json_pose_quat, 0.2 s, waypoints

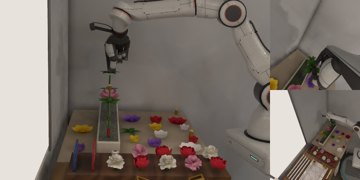R 619 -365 235, 0 0 -100, -15 -99 0, 0, tips 25 50 155, 26 81 156, 9 62 97, -14 58 87, -31 57 79. Base. Camera 1030 1157 553, -32 -92 -24, -95 31 5
{"arm": {"position": [0.619, -0.365, 0.235], "rotation": [0.001, -0.997, 0.076, 0.001], "gripper": 0.000, "thumb": [0.025, 0.050, 0.155], "index": [0.026, 0.081, 0.156], "middle": [0.009, 0.062, 0.097], "ring": [-0.014, 0.058, 0.087], "little": [-0.031, 0.057, 0.079]}, "base": [0.000, 0.000, 0.000]}

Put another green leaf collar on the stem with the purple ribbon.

{"arm": {"position": [0.619, -0.365, 0.234], "rotation": [-0.007, -0.997, 0.076, 0.004], "thumb": [0.024, 0.052, 0.154], "index": [0.026, 0.079, 0.156], "little": [-0.029, 0.057, 0.079]}}
